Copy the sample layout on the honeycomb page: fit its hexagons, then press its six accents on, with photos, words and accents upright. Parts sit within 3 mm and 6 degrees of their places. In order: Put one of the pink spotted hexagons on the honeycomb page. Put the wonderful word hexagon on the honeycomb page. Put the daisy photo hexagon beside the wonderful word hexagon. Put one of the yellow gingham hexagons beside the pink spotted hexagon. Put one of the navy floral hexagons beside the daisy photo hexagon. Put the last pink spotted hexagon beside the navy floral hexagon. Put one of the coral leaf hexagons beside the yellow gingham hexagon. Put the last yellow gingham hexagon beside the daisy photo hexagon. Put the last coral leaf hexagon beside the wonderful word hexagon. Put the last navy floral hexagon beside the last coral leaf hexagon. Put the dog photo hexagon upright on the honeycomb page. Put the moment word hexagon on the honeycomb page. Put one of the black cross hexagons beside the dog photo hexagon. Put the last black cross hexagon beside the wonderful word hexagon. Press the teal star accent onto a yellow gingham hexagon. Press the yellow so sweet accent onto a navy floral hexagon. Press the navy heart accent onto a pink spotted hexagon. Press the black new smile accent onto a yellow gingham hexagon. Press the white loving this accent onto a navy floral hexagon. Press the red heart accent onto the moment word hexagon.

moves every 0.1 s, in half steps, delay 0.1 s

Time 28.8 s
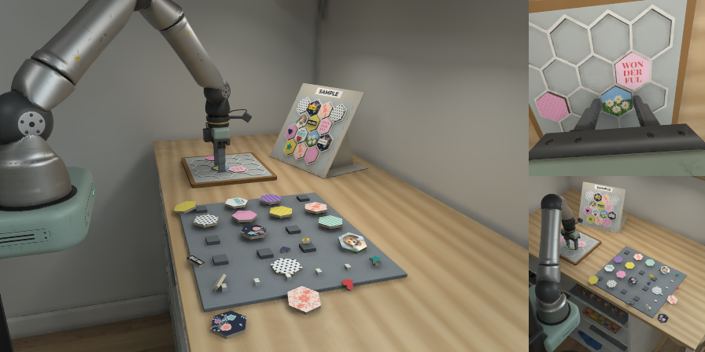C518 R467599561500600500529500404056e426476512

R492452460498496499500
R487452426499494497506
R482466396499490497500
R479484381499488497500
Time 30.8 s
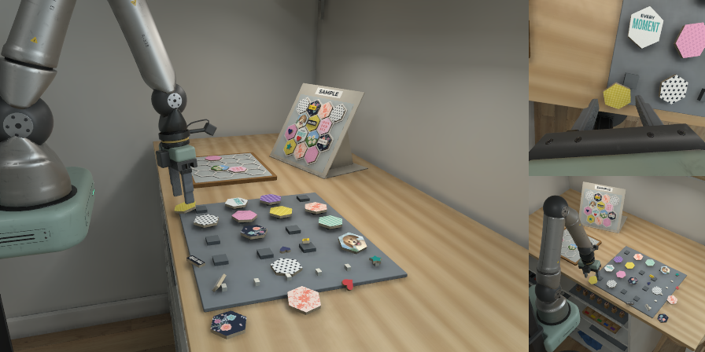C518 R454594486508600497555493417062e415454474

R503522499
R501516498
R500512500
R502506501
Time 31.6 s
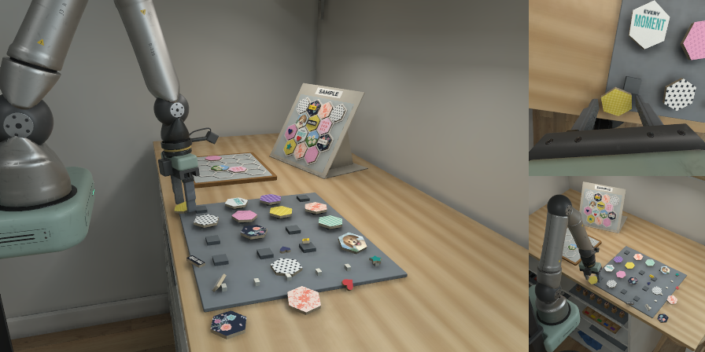C518 R455599486508600497555493417062e419456477

hold
hold
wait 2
R500500500500500500491
hold
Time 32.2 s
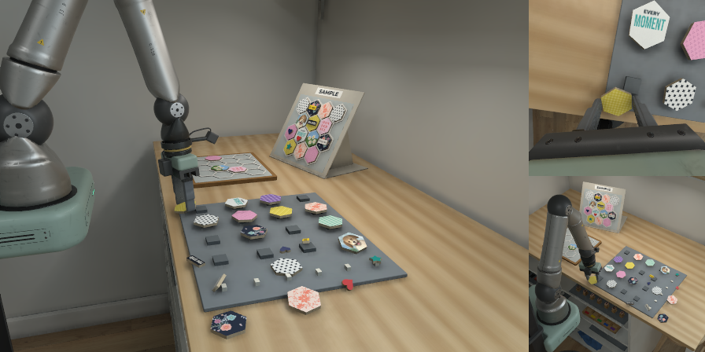C518 R455599486508600497555493417050e419456477

hold
hold
hold
R500500500500500500504
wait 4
R500486500
R500468506
R498454532499504502500
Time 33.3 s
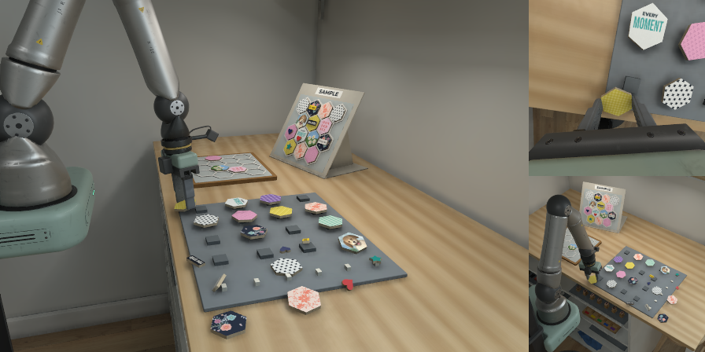C518 R455597486508600497555493417049e418455476

R497450561500506504500
R497464589500506504500
R494480605500508506500
R495494614499510508500
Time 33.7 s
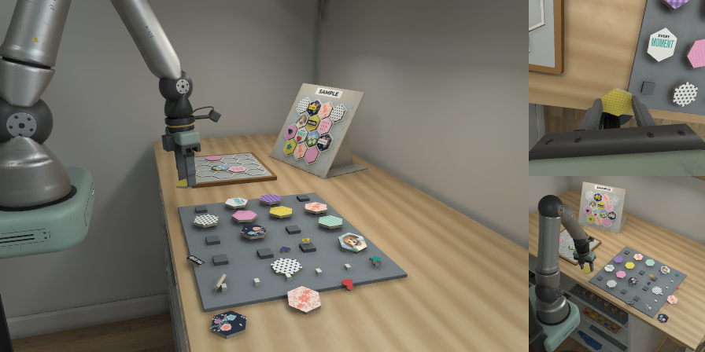C518 R454588501505600497551494414049e410452476

R494500616501510507500
R494500616501508507500
R495500614501508507500
R495500614501508507500
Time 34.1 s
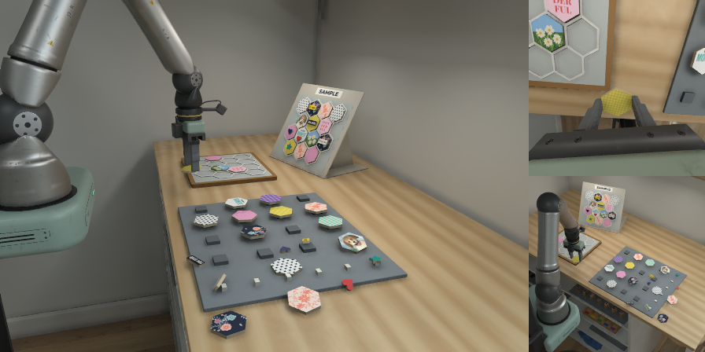C518 R453587527499600496545497411049e413456488

R494500616500510506500
R495500614500510506500
R495502614500508506500
R496506613500508504500
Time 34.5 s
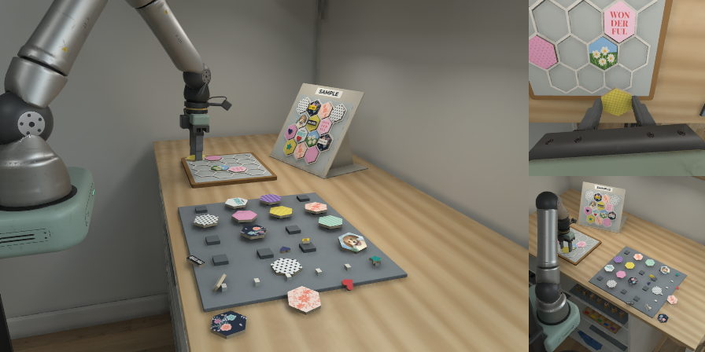C518 R451587556493600496538499407049e418466505

R495514608500510504500
R495524588500510506500
R495532565500508506500
R498532536500506504500
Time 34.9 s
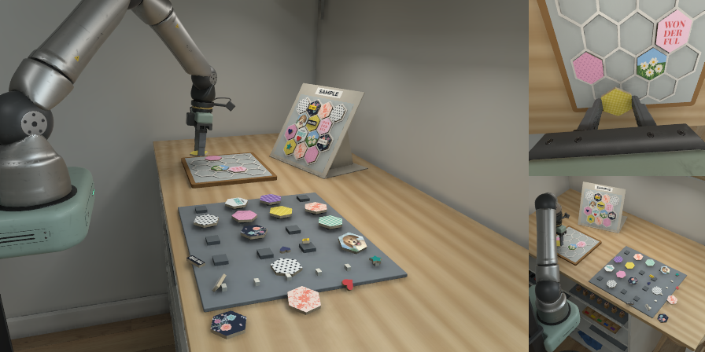C518 R450591575489599495532499405049e421475515

R499528513501504503500
R501516503
hold
hold
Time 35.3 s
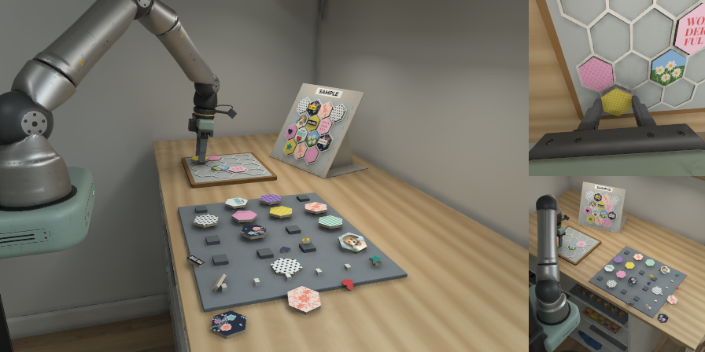C518 R450596578487599496529500404049e423481519

hold
R501504498
R501510498
R500512500
R500508500
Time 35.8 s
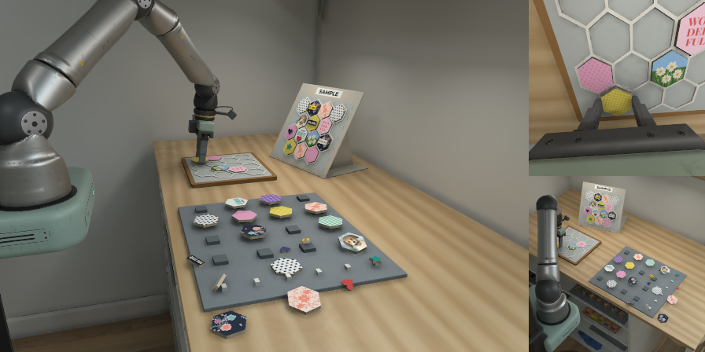C518 R450597578487599496530500404049e423481520

R498506499
hold
hold
hold
R500500500500500500510
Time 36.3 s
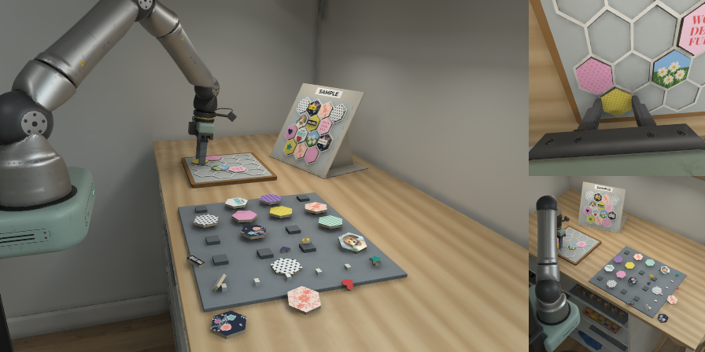C518 R450598578487599496530500404049e423482520

R500500500500500500507
hold
hold
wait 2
R501482498
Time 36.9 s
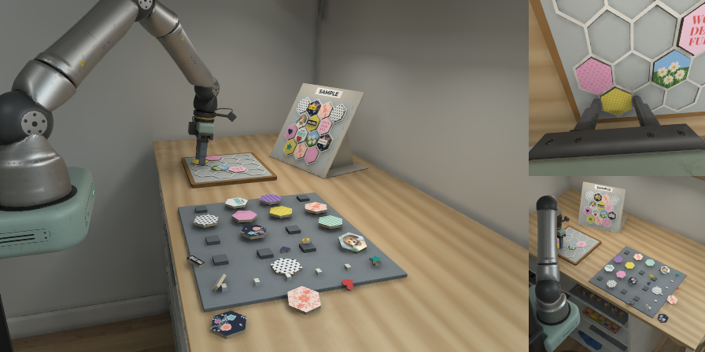C518 R450598578487599496530500404056e423482520

R504462491
R514452460502494501500
R527454427503484499506
R538466399503478497500
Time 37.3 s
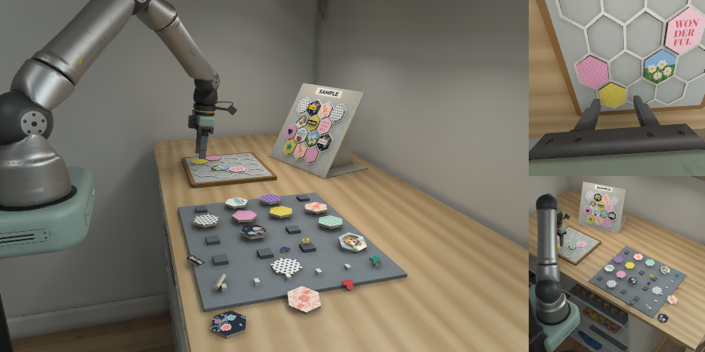C518 R451592574487599496531500405056e423477515

R540484385503474499500
R541496381503474499500
R541498381503474497500
R541498381503472497500
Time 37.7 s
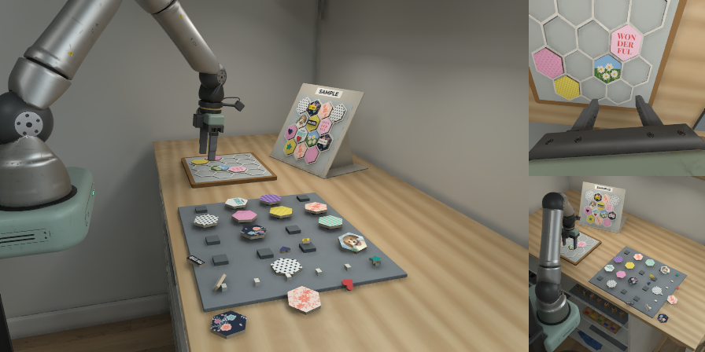C518 R460587550489599497549502413062e424467500

R544500380503472499500
R543500382503474499500
R543500383501474496500
R543500382501474496500
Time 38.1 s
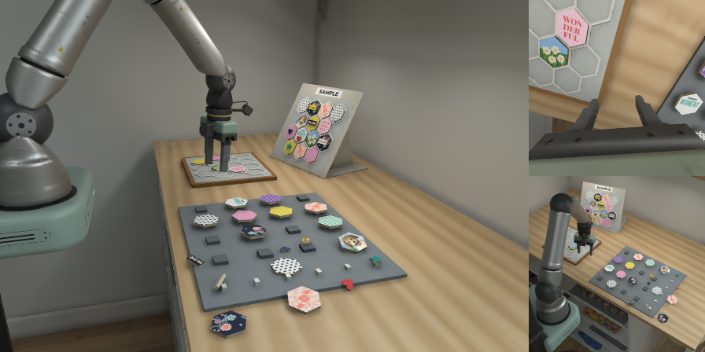C518 R470587523492600498566504425062e427462485

R543500382501474496500
R542500379501472496500
R541500383501472498500
R543500382501474496500
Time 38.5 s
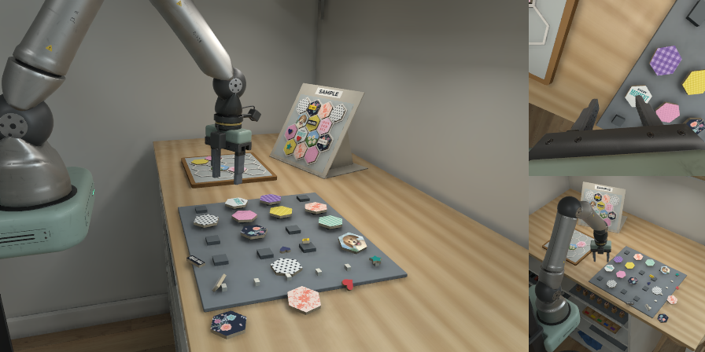C518 R479587496495600498580503441062e429460472

R543500382501474496500
R541502383501472496500
R542504385501472496500
R537510398501474498500
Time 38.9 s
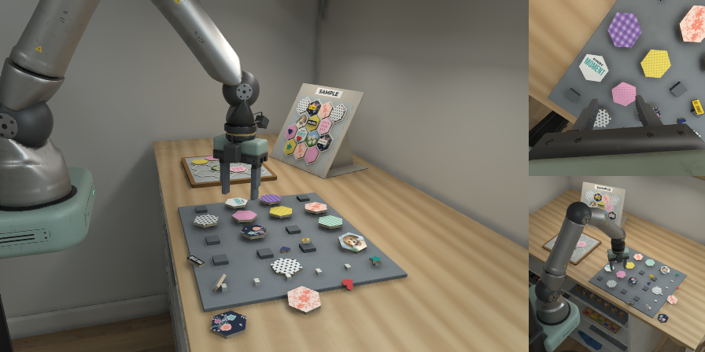C518 R490587466498600500592502461062e433461455

R529516417501474498500
R519520447500480496500
R510522474499488497500
R505514493
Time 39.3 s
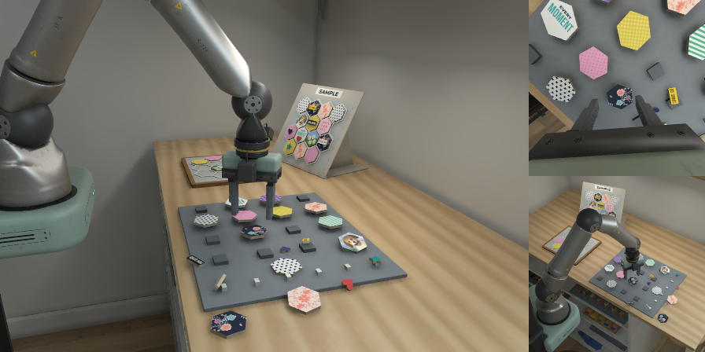C518 R496590451500600500597500476062e436464448

hold
hold
hold
hold
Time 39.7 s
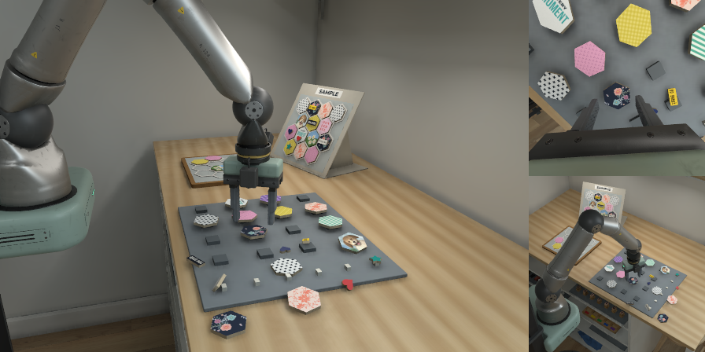C518 R496592450500600500598500479062e437465447

R500512500
R500522500
R500524500
R500518500
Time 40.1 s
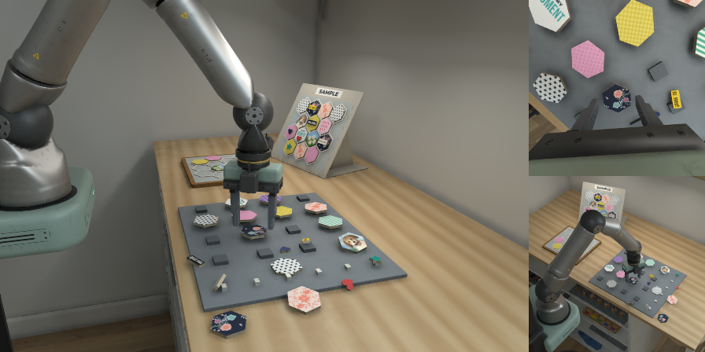C518 R496596450500600500598500479062e439467447

R500512500
R500508500
hold
hold
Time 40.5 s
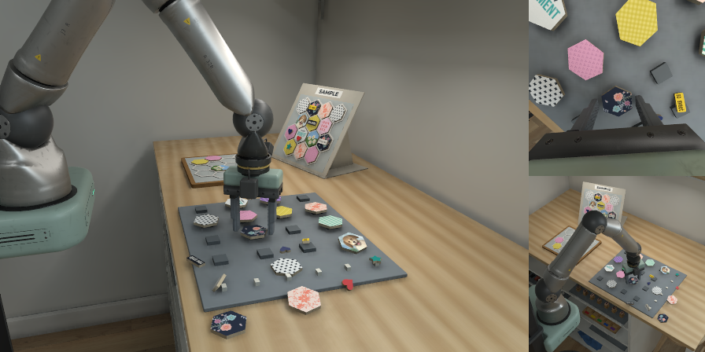C518 R496598450500600500598500479062e440468447

R500500500501500498489
hold
hold
hold
R500500500499500502491
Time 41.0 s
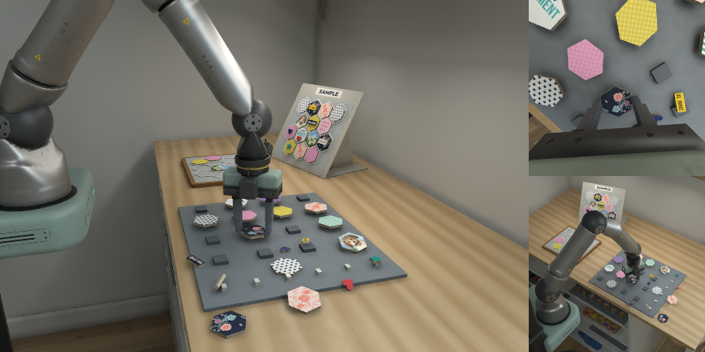C518 R496598450501600500598499479051e440468447

hold
hold
hold
R501482503
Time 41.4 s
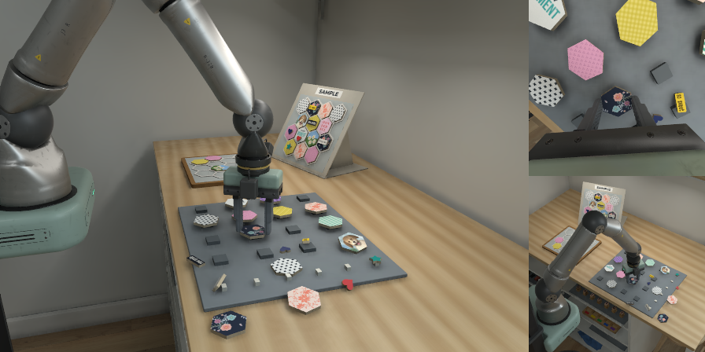C518 R496598450500600500598500479049e440468447

R499464508500500500504
R489456539
R481458574
R474470602500500500500
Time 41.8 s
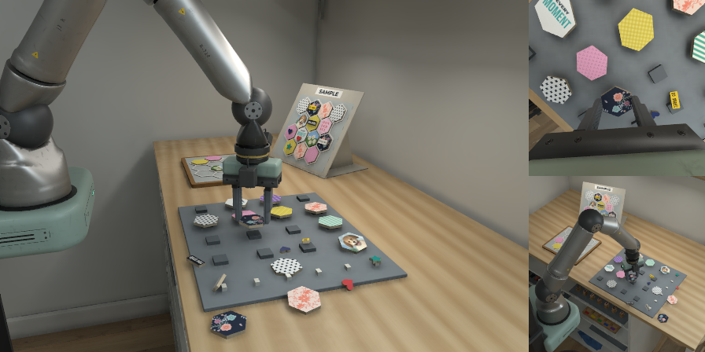C518 R495591454500600500598500479049e436464449

R472486614
R470496617
R472498618
R472500618
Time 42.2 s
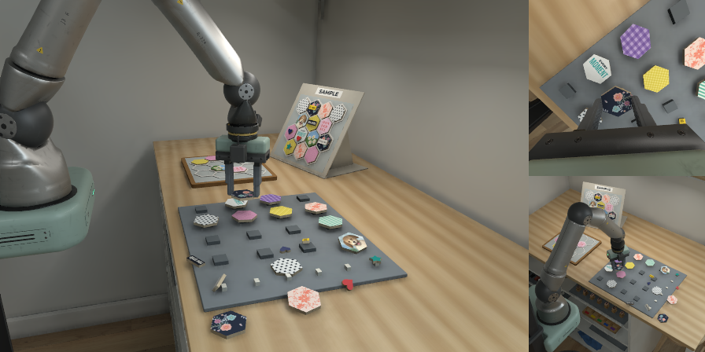C518 R489587478500600499598500478049e432461461

R469500619
R470500617
R472500618
R472500618
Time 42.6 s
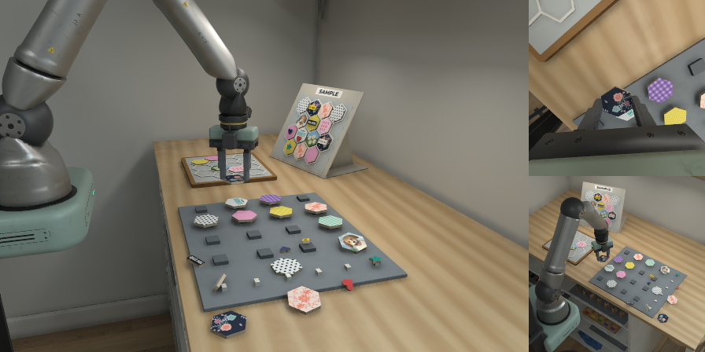C518 R482587505500600499598500478049e431461473

R470502617502502501500
R471506615
R472510612
R475522594
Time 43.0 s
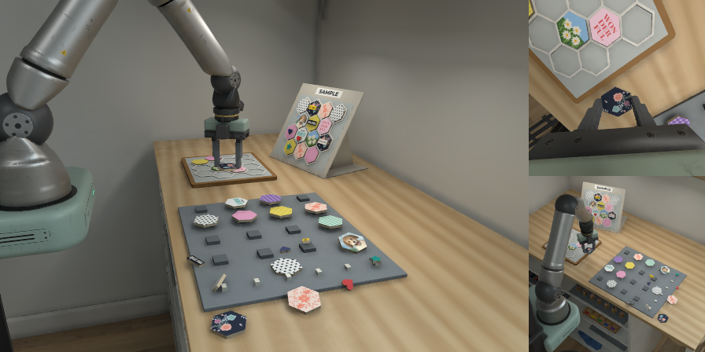C518 R476587531500600500597500477049e431465486

R482534571
R490536541
R496530516
R499516502
